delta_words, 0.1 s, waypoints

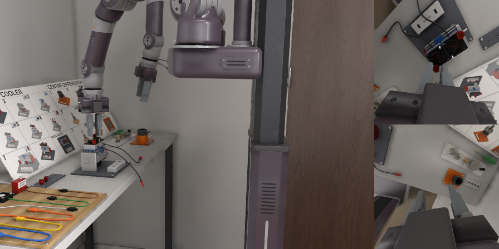R -177 174 1505, -22 96 15, -37 -22 90, 52. L -320 279 1294, 0 100 0, -85 0 -53, 19. Base. Camera 1159, 0 19 98, 100 -1 0

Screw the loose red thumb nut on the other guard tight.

R right 1 near 1 ccw 1 L right 1 tipaway 0 B500500500
